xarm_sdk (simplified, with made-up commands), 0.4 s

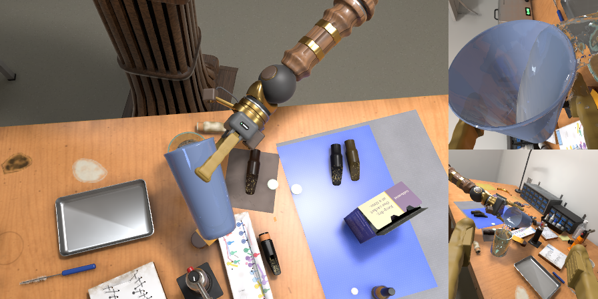R 382 -113 1258, 38 92 -11, 93 -37 5, 100. L 559 291 1060, 84 -51 -21, -35 -21 -91, 86. Camera 787 382 1774, -36 -8 -93, -19 98 -1
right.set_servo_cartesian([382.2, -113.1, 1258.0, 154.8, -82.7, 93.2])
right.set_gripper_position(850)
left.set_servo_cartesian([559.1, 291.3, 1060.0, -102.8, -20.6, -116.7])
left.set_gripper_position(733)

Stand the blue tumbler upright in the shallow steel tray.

right.set_servo_cartesian([381.9, -113.4, 1258.1, 154.6, -82.6, 93.3])
left.set_servo_cartesian([559.5, 290.9, 1061.2, -104.0, -22.4, -116.2])
left.set_gripper_position(620)
